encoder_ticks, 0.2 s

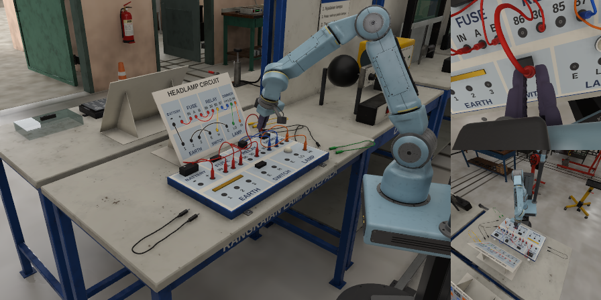R joints 21 23 24 109 -39 44 41, 563 -42 146, 25 -13 -96, -52 -85 -2, 10. Torso joints 515. Base. Camera 335 1231 666, 24 -87 -43, -96 -27 0
2283,2307,2320,3290,1601,2550,2513,10,515,0,0,2048

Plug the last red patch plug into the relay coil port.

2207,2314,2253,3322,1482,2465,2716,0,515,0,0,2048
